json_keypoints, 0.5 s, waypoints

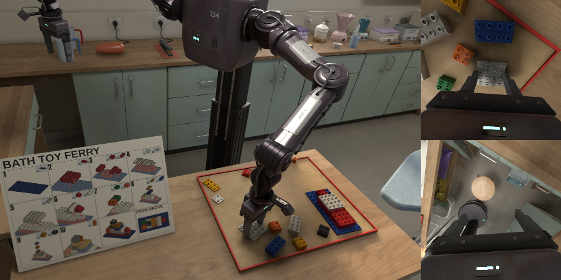R 512 -369 362, 0 0 -100, 0 -100 0, 110. L 444 467 28, 0 0 -100, 99 -16 0, 57. Base. Camera 1053 685 779, -68 -46 -57, -60 79 8
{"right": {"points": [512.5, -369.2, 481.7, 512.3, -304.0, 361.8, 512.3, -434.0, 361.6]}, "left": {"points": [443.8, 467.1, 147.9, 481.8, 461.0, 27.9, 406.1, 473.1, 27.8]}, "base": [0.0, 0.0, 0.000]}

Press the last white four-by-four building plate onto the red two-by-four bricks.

{"right": {"points": [512.8, -369.1, 481.6, 512.6, -303.9, 361.7, 512.5, -433.9, 361.5]}, "left": {"points": [443.9, 468.4, 157.1, 478.6, 462.6, 37.0, 408.7, 473.8, 37.2]}}
